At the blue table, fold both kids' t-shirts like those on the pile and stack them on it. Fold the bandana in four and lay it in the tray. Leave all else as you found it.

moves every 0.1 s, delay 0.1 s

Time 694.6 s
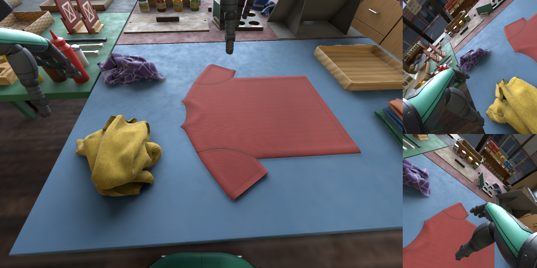C553 R513541349500600499499501600096t515488623i521606624m504606625r487607622l472604602e584526289 L429553319500600500500500400096t515512623i521394624m504394625r488393622l472396602e378551243 E500538

hold
E491500
E467498
E434497
E401495
E375494
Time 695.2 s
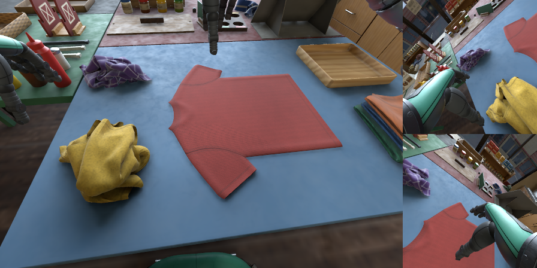C552 R494542349500600499484501599096t515488623i521606624m504606625r487607622l472604602e574526301 L416554306500600500515500401096t515512623i521394624m504394625r488393622l472396602e377551223 E491537

E363493
E365494
E383494
E413496
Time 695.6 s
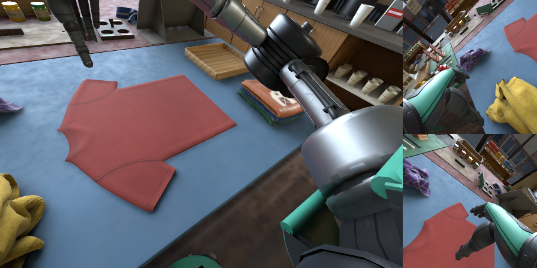C547 R438543331500600499440501580096t515488623i521606624m504606625r487607622l472604602e531528327 L389555257500600500560500420096t515512623i521394624m504394625r488393622l472396602e393553166 E462536

hold
hold
hold
hold
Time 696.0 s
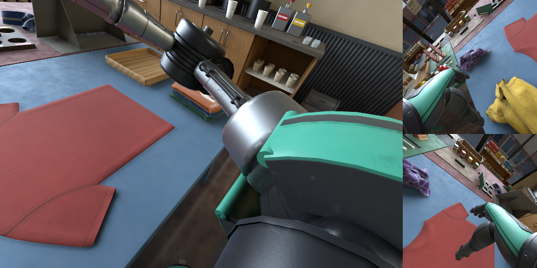C543 R410545309500600499419501558096t515488623i521606624m504606625r487607622l472604602e501529331 L385557223500600500581500441096t515512623i521394624m504394625r488393622l472396602e416554137 E446535

hold
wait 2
B499499500
B497494501
R501499500 L501499500 B492486502
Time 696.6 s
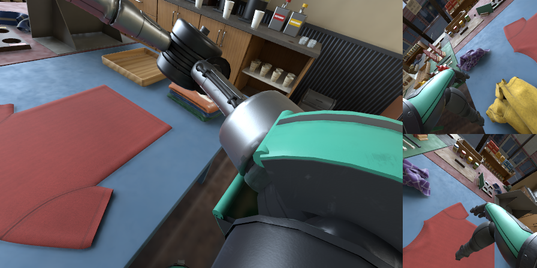C542 R410545308500600499418501558096t515488623i521606624m504606625r487607622l472604602e500529331 L385557222500600500581500441096t515512623i521394624m504394625r488393622l472396602e417554137 E445535

B487477503
B482469504
B478463505
B474458505
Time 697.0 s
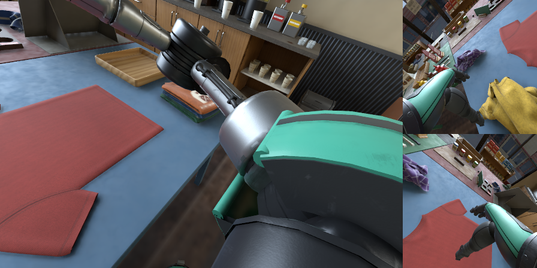C542 R410545308501600500418501558096t515488623i521606624m504606625r487607622l472604602e501529331 L385557222500600500581500441096t515512623i521394624m504394625r488393622l472396602e417554137 E445535

B472453506
B472451507
B472451507
B472452506
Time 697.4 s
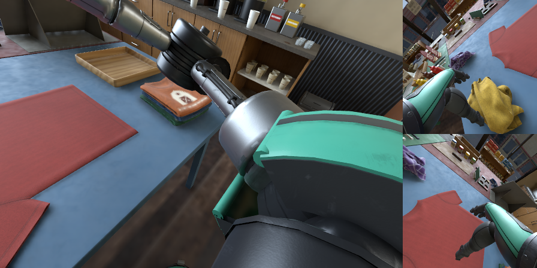C542 R410545308500600499418501558096t515488623i521606624m504606625r487607622l472604602e500529331 L385557222500600500581500441096t515512623i521394624m504394625r488393622l472396602e417554137 E445535

B474455505
B477461505
B480467504
B485474503
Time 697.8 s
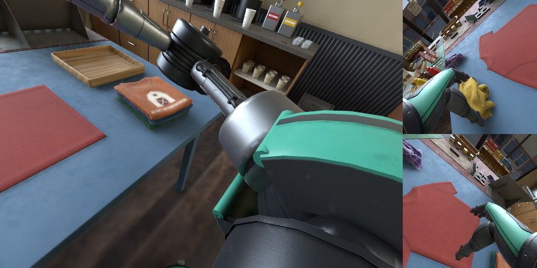C543 R410544308500600499418500558096t515488623i521606624m504606625r487607622l472604602e500529331 L385556222499600500581501441096t515512623i521394624m504394625r488393622l472396602e416554137 E445535

B490483502
B495492501
hold
hold
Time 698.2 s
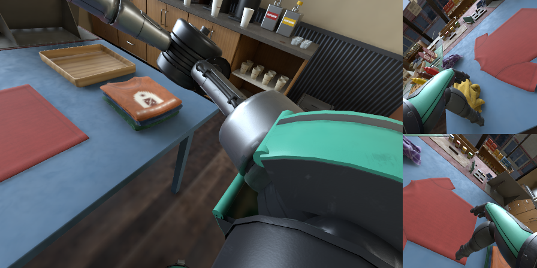C543 R410544308500600499418500558096t515488623i521606624m504606625r487607622l472604602e500529331 L385556222499600500581501441096t515512623i521394624m504394625r488393622l472396602e416554136 E445535

hold
hold
hold
E512499
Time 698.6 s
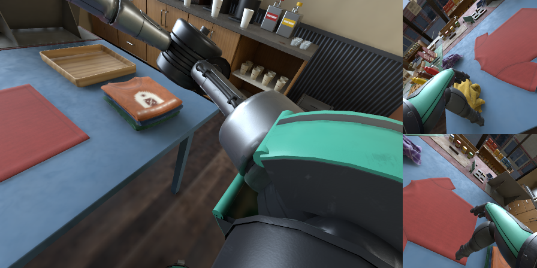C542 R410545308500600499418501558096t515488623i521606624m504606625r487607622l472604602e500529331 L385557222500600500581500441096t515512623i521394624m504394625r488393622l472396602e417554137 E445535

E538496
E573493
E605490
E628489
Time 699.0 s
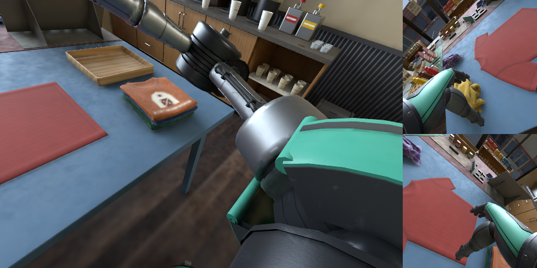C544 R426544323500600499430501572096t515488623i521606624m504606625r487607622l472604602e519529329 L386556243500600500569500428096t515512623i521394624m504394625r488393622l472396602e402554153 E455534

E638488
E632488
E612490
E579493
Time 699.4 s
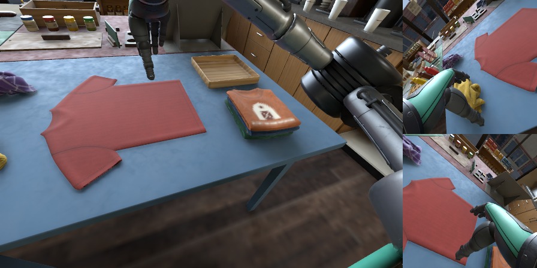C546 R480544346500600499472501596096t515488623i521606624m504606625r487607622l472604602e565528308 L407556295500600500527500404096t515512623i521394624m504394625r488393622l472396602e379553208 E484531

hold
hold
hold
hold
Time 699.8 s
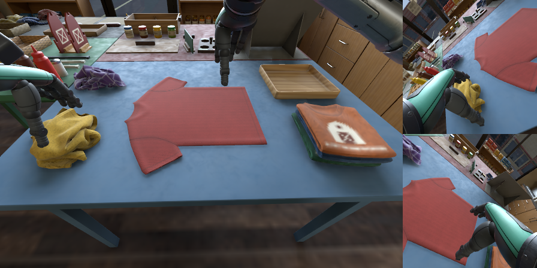C545 R511544347500600499498501600096t515488623i521606624m504606625r487607622l472604602e584528288 L428556316500600500501500400096t515512623i521394624m504394625r488393622l472396602e378554240 E500530

hold
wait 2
R503503499500499500500t500505501i500495501m500495500r500495500l500497502 L504500499t500495501i500505501m500505500r500505500l500503502
R506507498500497500500t500510501i500490501m500489500r500490500l500492504 L509501499500501500500t500490501i500510501m500511500r500511500l500508504
R509511498500496500500t500511501i500488501m500488500r500488500l500491504 L515503499500502500500t500489501i500512501m500512500r500512500l500509505
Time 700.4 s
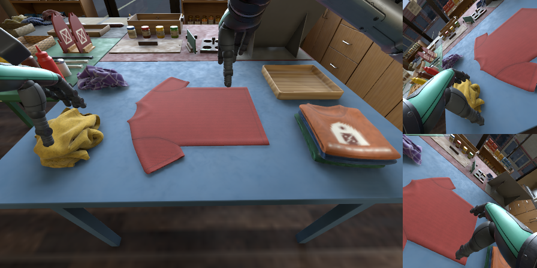C545 R513545347500600499498501600096t515491624i521602625m504604625r488604622l472603603e585529287 L430556316500600500500500400096t515509624i521398625m504396625r488396622l472397603e378554241 E500530

R511513497500495500500t500513500i500488500m500488500r500488500l501492504 L518504499500502500500t500487500i500512500m500512500r500512500l500508504
R513516497500494500500t500512500i500489500m500488500r500488500l501494503 L520505499500502500500t500488500i500511500m500512500r500512500l501506503
R515518496500493500500t500512500i500489500m500488500r500488500l500491503 L521506499500502500500t500488500i500511500m500512500r500512500l501509502
R516520496500492500500t500513500i500489500m500488500r500488500l500489502 L522507498500502500500t500487500i500511500m500512500r500512500l500511502
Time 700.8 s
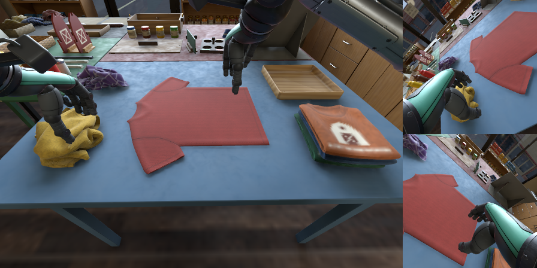C545 R518551346500600500490500599066t515506624i521587626m504588625r488588622l473593608e591533285 L437558316500600500497500400066t515494624i521413626m504412625r488412622l472408608e381556245 E500530

R517521496500491500500t500512500i500488500m500488500r500488500l500488500 L522508498500503500500t500488500i500512500m500512500r500512500l500512501
R518522496500491500500t500510500i500488500m500488500r500488500 L521509499t500490500i500510500m500510500r500507500l500512500
R518523495500491500500t500509500i500495500m500495500r500495500 L519509499500503499500t500494499i500504499m500502499r500506500l500508500
R518523495500491500500t500502500i500495500m500495500r500495500l499495499 L518510499t500502500i500502500m500501500r500502500l500499500
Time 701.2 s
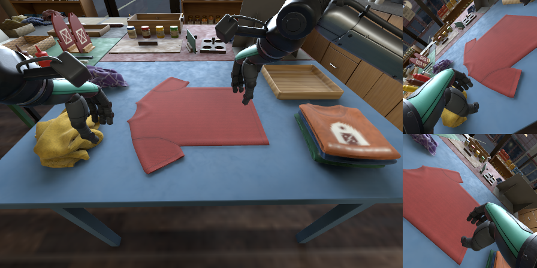C545 R526562344500600500475500597036t515521624i521572626m504572625r488572622l473578609e602540277 L447562316500600500493500400038t515479624i521427625m504426625r488425622l473424609e385560251 E500530

R519523495500491500500t500503500 L518512499500503500500t500499500i500501500m500502500r500503500l500501500
R519523496500491500500t500502499i500496499l500495500 L518515499500503500500t500490498i500507499m500504499r500501500
R519523495500491500500t501512498i500493499m500496499e517504481 L518518499500503500500t500499500i500501500m500501500l500500499
R518522495500491500500t500501500i500499500m500499500 L518521499500503500500t500494500i500503500m500502500l500501500
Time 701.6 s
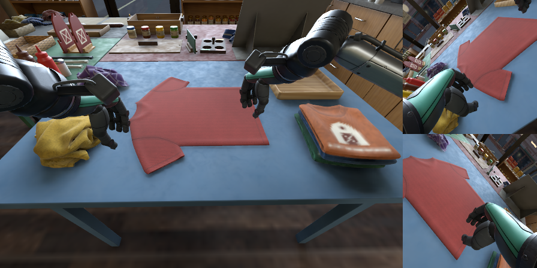C545 R533570342500600500464500593030t515524624i521568625m504570625r488570622l472573609e608543271 L454568316500600500489500401031t515475623i521431625m504428625r488427622l473425609e388563254 E500530

R517521496500492500500t500507499i500497499m500498499 L517522500500503500500t500504501i500497501m500500501
R515520496500492500500t499495501i500504500m500501500 L517522500500503499500
R514518496500493500500 L516521500500502499500i500498500
R512515497500494500500m500502501 L514519500500502500500
